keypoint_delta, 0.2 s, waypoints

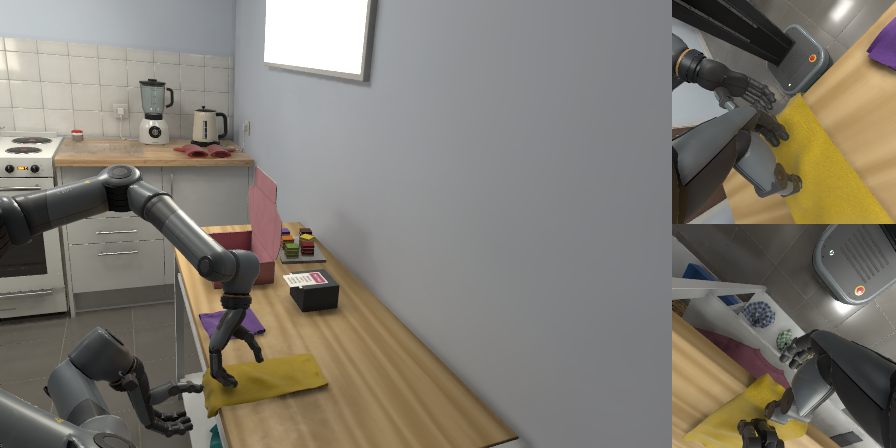R -236 683 798, 83 29 47, -25 96 -15, 64, tips 16 7 123, 27 86 124, 6 87 124, -16 87 121. L -144 643 886, 57 82 -9, 73 -45 51, 55, tips 17 -11 123, 27 -82 125, 6 -83 124, -16 -83 121. Base. Camera 1478, 3 32 95, 100 -9 0

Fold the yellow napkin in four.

R505501493494498511493498513t500500500i500500500m500500500r500500500 L498491502506497503495503496t500501500i501489500m500499500r500500500 B499500500
